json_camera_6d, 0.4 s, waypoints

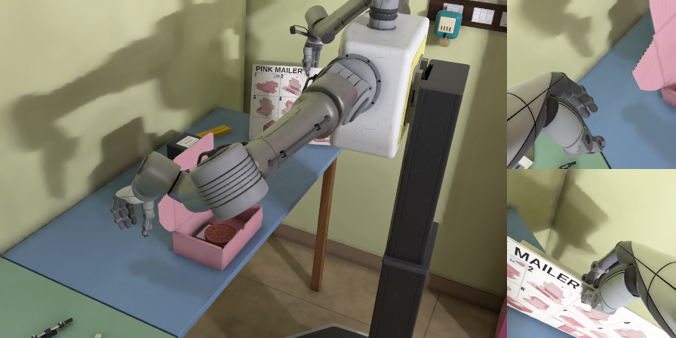R 210 -374 2170, -5 94 33, 9 -32 94, 0, tips 17 42 134, 30 54 135, 6 56 135, -11 56 130. L -284 140 1395, -4 86 51, 74 36 -56, 40, tips 14 -22 134, 25 -79 136, 6 -79 135, -11 -80 131. Base. Camera 1051, 3 -86 -51
{"right": {"position": [0.210, -0.374, 2.170], "rotation": [-0.994, -0.080, 0.070, 0.093, -0.323, 0.942], "gripper": 0.000, "thumb": [0.017, 0.042, 0.134], "index": [0.030, 0.054, 0.135], "middle": [0.006, 0.056, 0.135], "ring": [-0.011, 0.056, 0.130]}, "left": {"position": [-0.284, 0.140, 1.395], "rotation": [0.666, -0.357, 0.654, 0.745, 0.361, -0.562], "gripper": 0.040, "thumb": [0.014, -0.022, 0.134], "index": [0.025, -0.079, 0.136], "middle": [0.006, -0.079, 0.135], "ring": [-0.011, -0.080, 0.131]}, "base": [0.000, 0.000, 0.000]}

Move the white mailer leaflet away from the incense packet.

{"right": {"position": [0.212, -0.375, 2.195], "rotation": [-0.994, -0.083, 0.069, 0.087, -0.248, 0.965], "gripper": 0.000, "thumb": [0.018, 0.073, 0.119], "index": [0.022, 0.041, 0.128], "middle": [0.006, 0.048, 0.131], "ring": [-0.011, 0.050, 0.128]}, "left": {"position": [-0.284, 0.140, 1.395], "rotation": [0.667, -0.356, 0.654, 0.744, 0.361, -0.562], "gripper": 0.040, "thumb": [0.014, -0.022, 0.134], "index": [0.025, -0.079, 0.136], "middle": [0.006, -0.078, 0.135], "ring": [-0.011, -0.080, 0.131]}, "base": [0.001, -0.001, 0.000]}
